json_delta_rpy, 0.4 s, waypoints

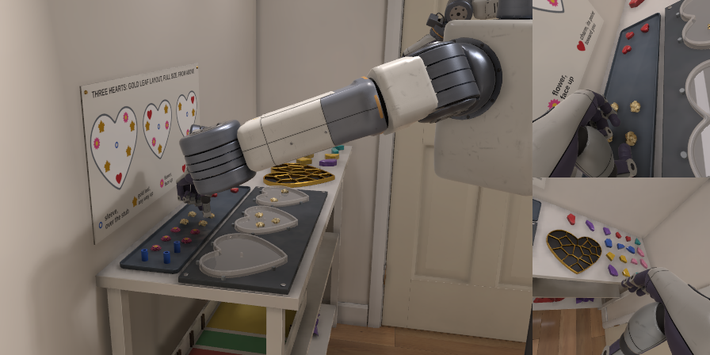R 472 -409 295, 0 0 -100, 100 0 0, 96, tips 15 -12 123, 21 106 124, 4 106 125, -13 107 122, -28 104 102. L 638 223 19, 0 0 -100, -91 42 1, 15, tips 17 -26 106, 17 -68 108, 6 -43 74, -10 -40 66, -21 -39 60. Base. Camera -324 968 456, 68 -68 -27, -70 -71 0

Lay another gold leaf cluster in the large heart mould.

{"right": {"position": {"x": -0.2, "y": 0.1, "z": 0.1}}, "left": {"position": {"x": 3.5, "y": 2.1, "z": -3.0}, "rotation": {"roll": 0.0, "pitch": 0.0, "yaw": -3.0}, "index": {"index_x": -0.2, "index_y": 0.0, "index_z": -0.1}, "middle": {"middle_x": 0.0, "middle_y": -0.1, "middle_z": -0.6}, "ring": {"ring_x": 0.0, "ring_y": -0.9, "ring_z": -0.3}, "little": {"little_x": 0.2, "little_y": 0.0, "little_z": 0.2}}, "base": {"forward": -0.4, "left": -0.3, "turn_left": 0.0}}
